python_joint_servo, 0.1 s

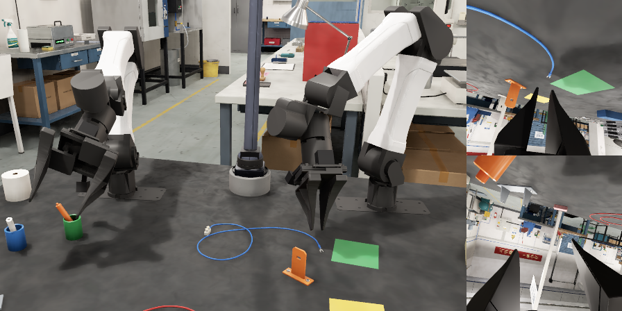R joints 9 -42 158 -1 100 -23, 354 -299 114, 91 -3 -40, -16 89 -42, 75. L joints 57 -18 141 38 125 63, 244 141 43, 63 10 -77, -20 98 -3, 18. Camera 968 61 433, -94 -10 -34, -11 99 0
right.servo_j([0.161, -0.737, 2.753, -0.022, 1.746, -0.401])
right.gripper.move(0.075)
left.servo_j([0.990, -0.312, 2.458, 0.670, 2.187, 1.097])
left.gripper.move(0.018)

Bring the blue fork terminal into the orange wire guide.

left.servo_j([0.948, -0.278, 2.487, 0.614, 2.171, 1.052])
left.gripper.move(0.015)
